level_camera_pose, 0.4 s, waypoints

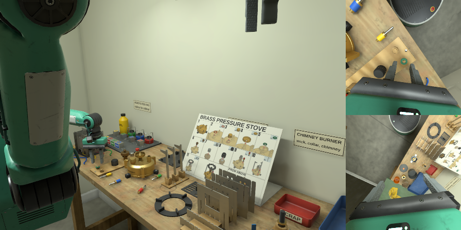R 146 -54 431, 0 100 0, 10 0 100, 110. L -399 497 1133, 1 100 -1, -100 1 9, 36. Base. Camera 548, -1 23 97, 100 4 0
R537487358500600500510500600110 L400624533501600499400501509036 B500500500

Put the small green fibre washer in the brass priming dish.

R536487358500600500510500600110 L400630533501600500400501509036
